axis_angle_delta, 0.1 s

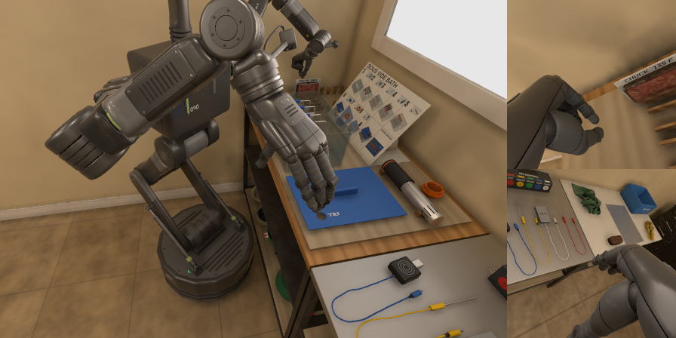R 568 -265 428, 0 0 -100, 100 0 0, 96, tips 15 -12 123, 21 106 124, 4 106 125, -13 107 122, -28 104 102. L 92 639 189, -6 2 -100, 88 -46 -6, 0, tips 15 -37 124, 16 -57 126, 7 -43 74, -10 -40 66, -22 -39 60. Base. Camera 707 -554 719, -45 60 -66, 78 62 4

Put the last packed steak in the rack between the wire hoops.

right position: 0.0 0.0 0.0
left position: -2.0 5.3 -1.4; rotation: 0.95 0.26 -0.18 0.7; gripper: 0.0; thumb: 0.0 0.0 0.0; index: 0.0 0.1 -0.1; middle: 0.0 0.0 0.0; ring: 0.0 0.0 0.0; little: 0.0 0.0 0.0
base: 0.0 0.0 0.0
